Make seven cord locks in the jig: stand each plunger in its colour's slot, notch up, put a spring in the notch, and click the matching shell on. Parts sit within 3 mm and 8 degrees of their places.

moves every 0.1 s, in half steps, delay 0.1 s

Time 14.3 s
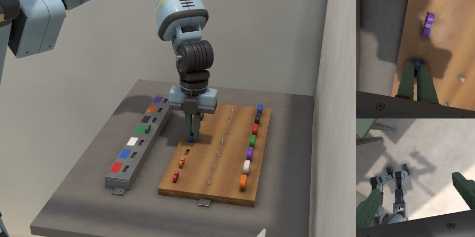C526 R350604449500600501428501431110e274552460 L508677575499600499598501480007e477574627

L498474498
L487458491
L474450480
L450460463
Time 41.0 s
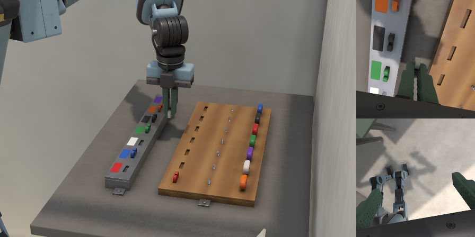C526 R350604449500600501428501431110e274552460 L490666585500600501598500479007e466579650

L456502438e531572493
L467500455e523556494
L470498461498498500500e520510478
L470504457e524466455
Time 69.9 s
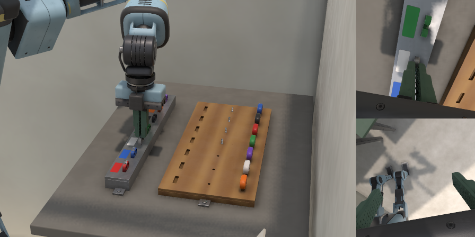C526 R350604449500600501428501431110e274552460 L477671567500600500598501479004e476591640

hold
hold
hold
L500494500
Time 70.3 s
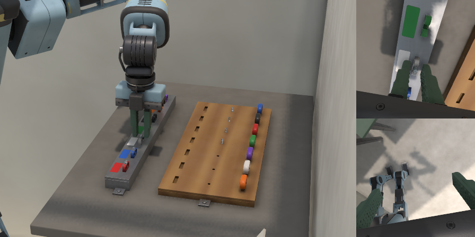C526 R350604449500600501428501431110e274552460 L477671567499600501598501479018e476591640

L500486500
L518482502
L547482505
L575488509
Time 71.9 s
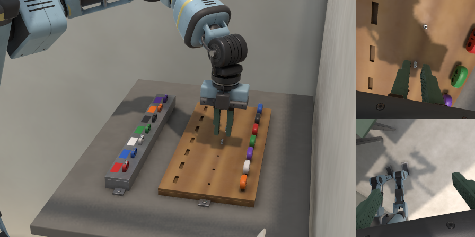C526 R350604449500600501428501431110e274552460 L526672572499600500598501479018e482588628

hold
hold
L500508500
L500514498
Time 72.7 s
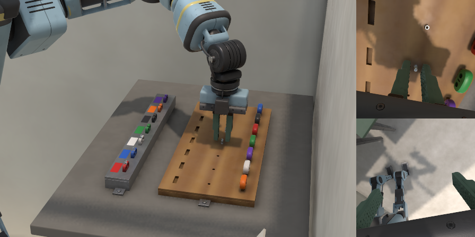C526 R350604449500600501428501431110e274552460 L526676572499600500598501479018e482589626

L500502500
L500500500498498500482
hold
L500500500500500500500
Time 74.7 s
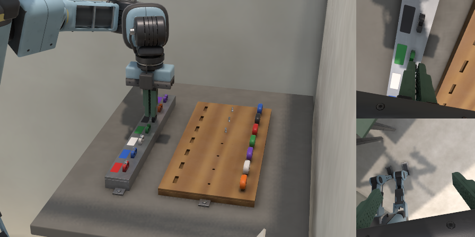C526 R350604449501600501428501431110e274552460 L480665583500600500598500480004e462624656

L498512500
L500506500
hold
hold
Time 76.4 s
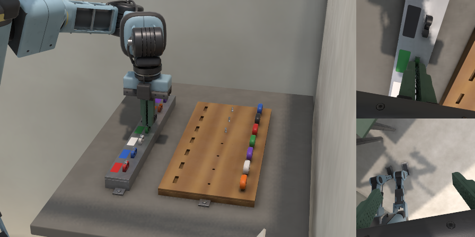C526 R350604449500600501428501431110e274552460 L480671582499600500598501480004e461625657

L500500500500500500514
hold
hold
hold
L500494500
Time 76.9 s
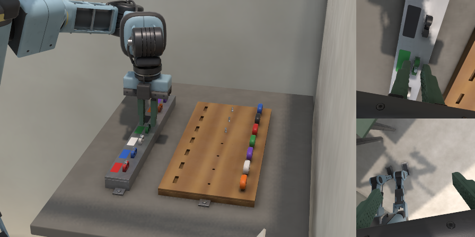C526 R350604449500600501428501431110e274552460 L480671582499600500598501480018e461625657

L500486500
L516482502
L543482506
L573488507
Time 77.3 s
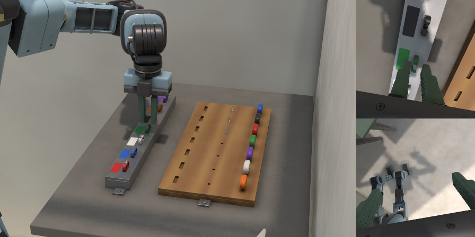C526 R350604449500600501428501431110e274552460 L484667583499600500598501480018e462624656

L597494509
L608500512
L612500513
L612502513500502500500
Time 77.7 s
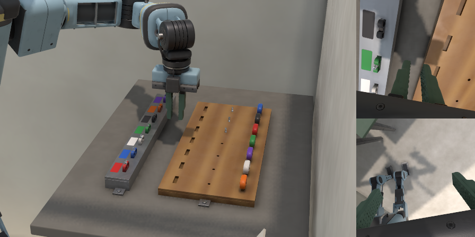C526 R350604449500600501428501431110e274552460 L506667585499600500598501480018e469611652

L614500513e538392452
L602506512e533418445
L577522507498500498500e527454449
L549526503e520478462
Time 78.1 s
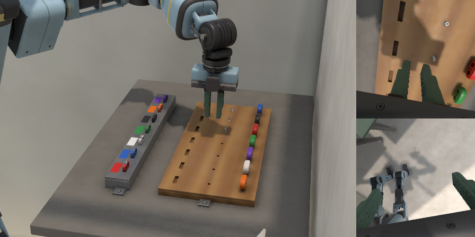C526 R350604449500600501428501431110e274553460 L526668587499600500598501480018e476593641

L520524502500500498500e510494481
L504516502
L498510502
L498504500
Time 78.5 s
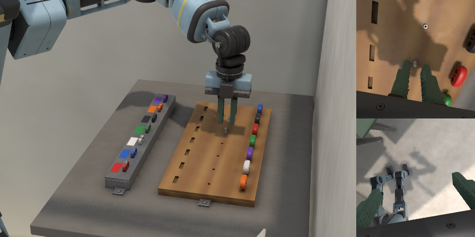C526 R350604449500600501428501431110e274553460 L530672587499600499598500480018e477592638

hold
hold
hold
L500508500
L500514498
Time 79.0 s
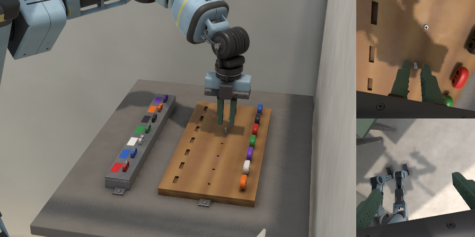C526 R350604449500600501428501431110e274553460 L530673587500600499598500480018e478592638

L500514498
L500510500
L500508500
hold
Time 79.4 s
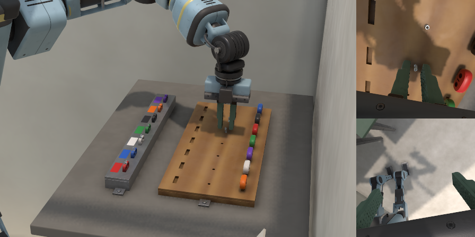C526 R350604449500600501428501431110e274553460 L530676587499600499598500480018e478593637

hold
L500500500500500500482
hold
hold
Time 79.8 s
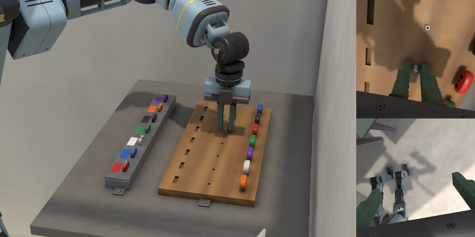C526 R350604449500600501428501431110e274553460 L530676587500600499598500480005e478593637

hold
L500498500
L500488500
L498474500
L486454503
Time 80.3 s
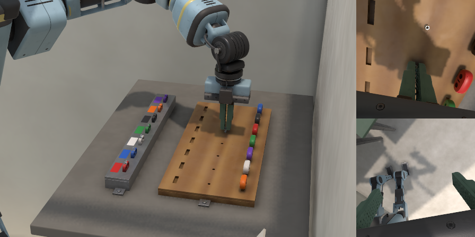C526 R350604449500600501428501431110e274553460 L530673587500600499598500480004e478592638

L469442507
L445456513
L425480515500500502500
L411494515e453638555
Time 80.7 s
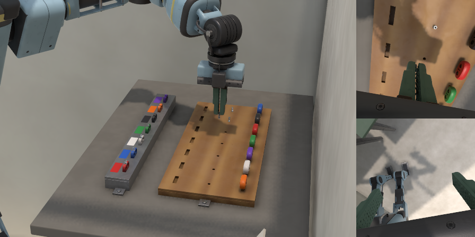C526 R350604449501600501428501431110e274553460 L521664589500600499598500479004e470606650

L399498520e445638537
L392500529e437606536
L390500527e437564536
L396502528502498502500e441526538
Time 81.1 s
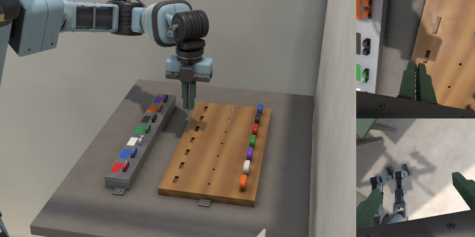C526 R350604449500600501428501431110e274553460 L500663594500600499598499479004e458629659

L412504523e447506537
L439508516502500502500e463496528
L471514507e481490516
L492514501e495490509
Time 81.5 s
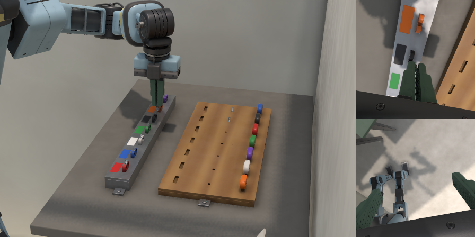C526 R350604449500600501428501431110e274552460 L484665598500600500598500480004e449629665

L500510500
L500504500
hold
hold
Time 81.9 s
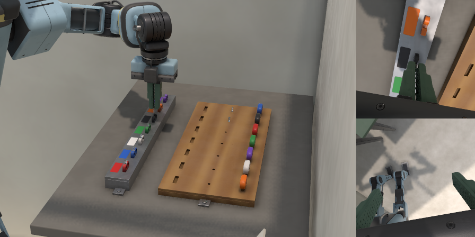C526 R350604449501600501428501431110e274553460 L484666598500600500598500480004e449629665

L500504500
L500508500
L500510500
L500510500
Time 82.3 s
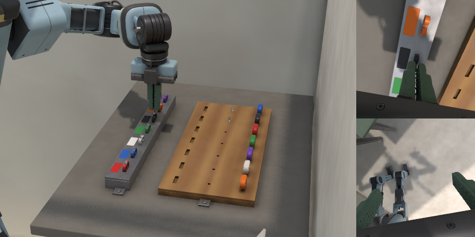C526 R350604449500600501428501431110e274553460 L484668598500600500598500480004e449629665

L500512500
L500512500
L500510500
L500508500
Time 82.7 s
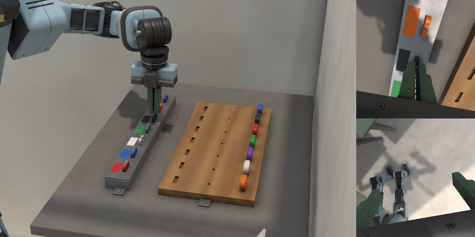C526 R350604449500600501428501431110e274553460 L484670598500600500598500480004e449629665

L500506500
hold
hold
L500500500500500500514
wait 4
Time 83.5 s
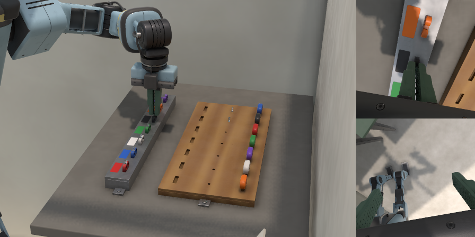C526 R350604449500600501428501431110e274553460 L484671598500600500598500480004e448629665

hold
hold
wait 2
L500492500
L504482502
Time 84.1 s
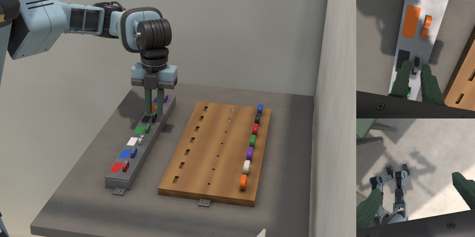C526 R350604449500600501428501431110e274553460 L484670598500600500598500480018e448629665

L528480503
L559484506
L585490510
L604498512
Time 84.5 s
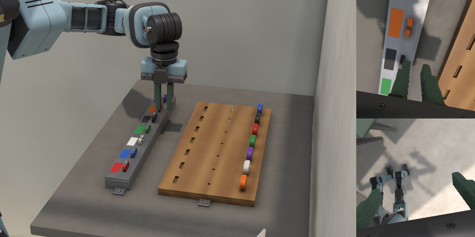C526 R350604449500600501428501431110e274553460 L495667599499600500598501480018e454626663

L612500513
L614500513
L612502511
L608504512
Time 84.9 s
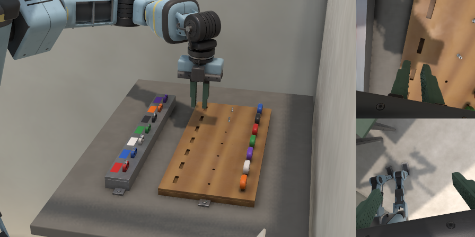C526 R350604449500600501428501431110e274553460 L519667601499600499598501480018e465614656

L590514511
L565524510
L535526505
L512520501
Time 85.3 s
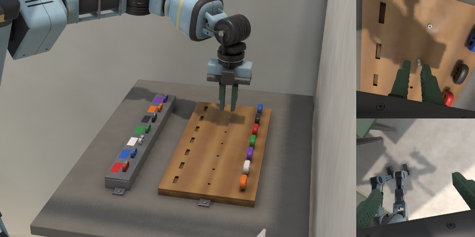C526 R350604449500600501428501431110e274553460 L533670603499600499598501480018e472604648

L500514502
hold
hold
L500502498
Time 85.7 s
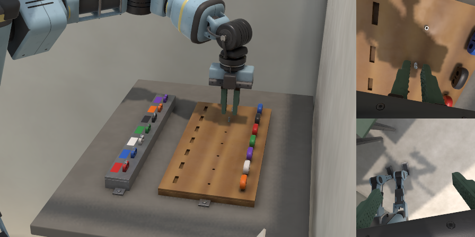C526 R350604449500600501428501431110e274553460 L533672603499600499598500480018e472604648

hold
L500500500
L500500500
L500506500
L500514500
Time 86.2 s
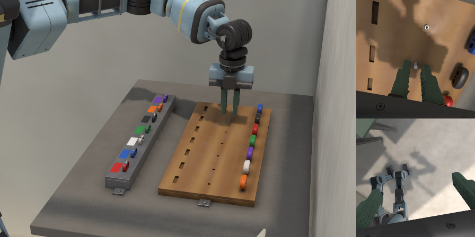C526 R350604449500600501428501431110e274553460 L534673603500600499598500480018e472604648

L500516500
L500512500
L500506500
L500504500
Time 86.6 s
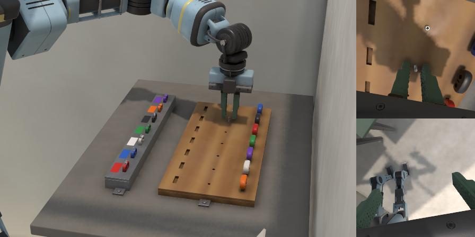C526 R350604449500600501428501431110e274553460 L534675603499600499598500480018e473604647

hold
hold
L500500500500502500482
hold
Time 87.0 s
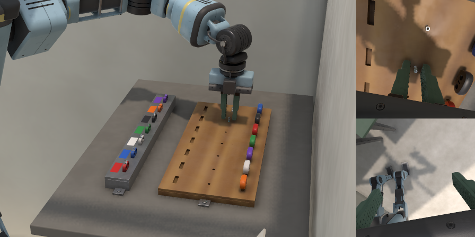C526 R350604449500600501428501431110e274553460 L534676603499600499598500479017e473604647

hold
hold
L500498500
L500486500
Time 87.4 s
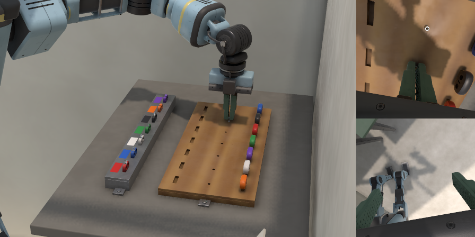C526 R350604449500600501428501431110e274553460 L534675603499600499598500479004e473604647

L498472500
L486454501
L467444507
L435456514e455560549
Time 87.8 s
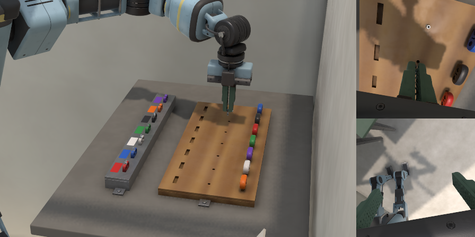C526 R350604449500600501428501431110e274553460 L529665604500600499598500479004e469608652

L406476521e441578552
L392492525500498502500
L388498525
L388500525e426546541
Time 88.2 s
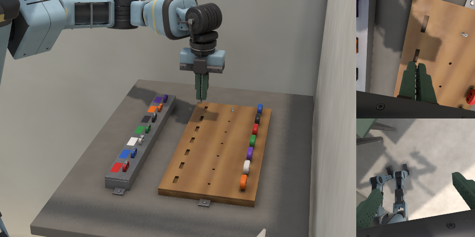C526 R350604449500600501428501431110e274553460 L509663609500600499598500479004e455625662

L392502525e424512546
L406504521502500502500e432496541
L425506517e443488534
L459512510e466482521
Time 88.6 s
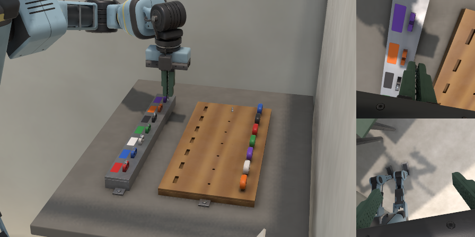C526 R350604449500600501428501431110e274552460 L489664613500600500598500479004e440626671

L486516503e489482509
L498512500
hold
L500502500
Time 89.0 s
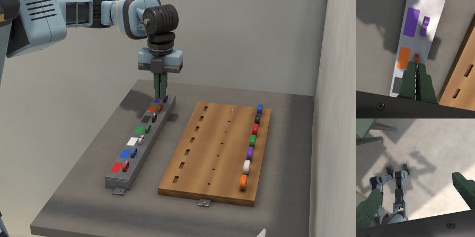C526 R350604449500600501428501431110e274552460 L487666614499600500598501479004e438624672

hold
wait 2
L500502498
L500506498
L500508498
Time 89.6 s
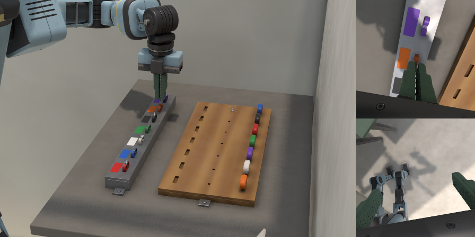C526 R350604449500600501428501431110e274552460 L487667613499600500598501479004e438624672

L500510500
L500510500
L500512502
L500510502
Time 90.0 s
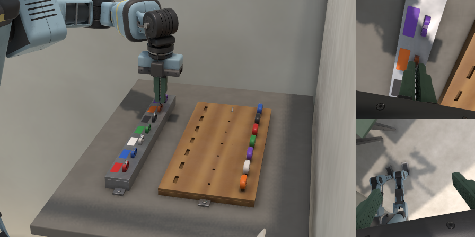C526 R350604449500600501428501431110e274552460 L487670613499600500598501479004e438624672

L500510500
hold
hold
hold
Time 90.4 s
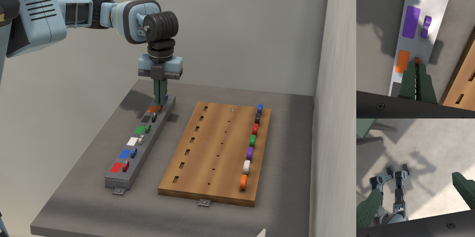C526 R350604449500600501428501431110e274552460 L487671613499600500598501479004e438625672

L500500500500500500514
hold
hold
hold
L500494500
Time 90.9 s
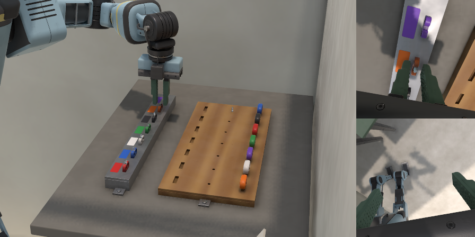C526 R350604449500600501428501431110e274552460 L487671613499600500598501479018e438625672

L500486500
L514482501
L543482504
L573488509
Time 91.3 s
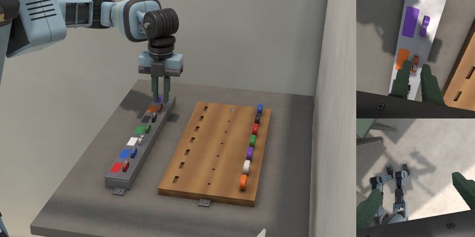C526 R350604449500600501428501431110e274552460 L489668614499600500598501479018e441624671

L597494511
L608498512
L612500511
L612502513
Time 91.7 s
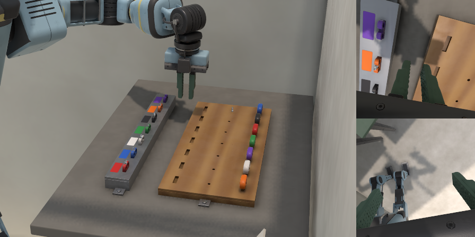C526 R350604449500600501428501431110e274552460 L510666616499600499598501479018e454618665

L612502513
L600508512
L579520508500502498500
L549526505
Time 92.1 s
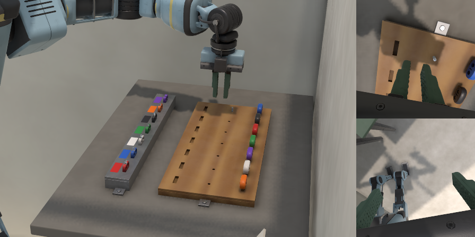C526 R350604449500600501428501431110e274552460 L533668618499600499598501480018e467609655

L520524504
L504516502
L500510500
hold
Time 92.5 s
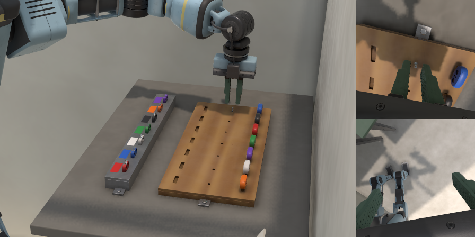C526 R350604449500600501428501431110e274552460 L537672618499600499598501479018e468608653

hold
hold
L500508498
L500516498
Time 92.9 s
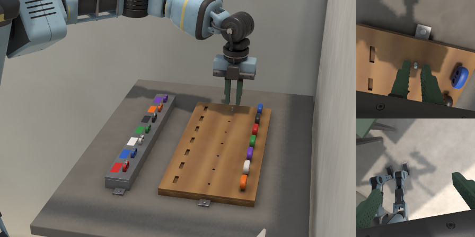C526 R350604449500600501428501431110e274552460 L537673618499600499598500479018e468608653

L500516500
L500512500
L500508500
hold
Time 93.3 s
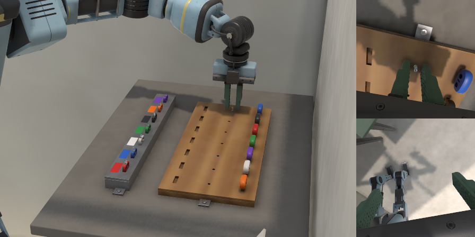C526 R350604449500600501428501431110e274552460 L537676618499600499598500479018e469608652

hold
L500500500500500500482
hold
hold
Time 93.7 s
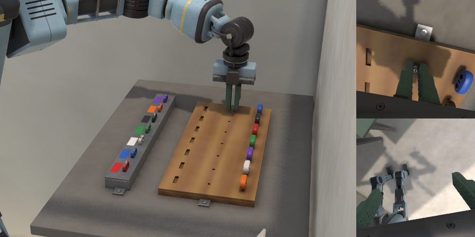C526 R350604449500600501428501431110e274552460 L537676618499600499598500479004e469608652

hold
L500498500
L500488500
L498474500
L486454503
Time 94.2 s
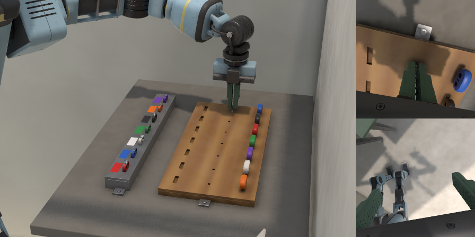C526 R350604449500600501428501431110e274552460 L537673618499600499598500479004e468608653

L467442507
L435454514500498500500e450532547
L408476521
L392492525
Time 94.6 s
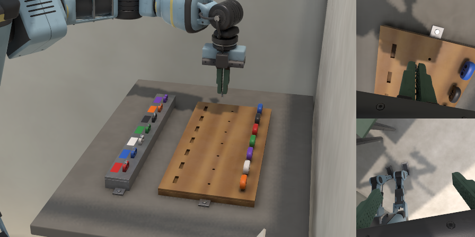C526 R350604449500600501428501431110e274553460 L524664621500600499598500479004e458615662

L388498523
L388500523
L392502525e412522541
L406504521e419502536
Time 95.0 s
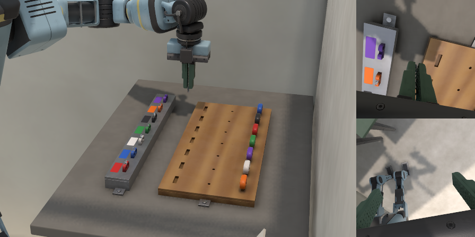C526 R350604449500600501428501431110e274552460 L501663626501600499598499479004e439624672

L425506515
L459512508
L486516503
L498514500
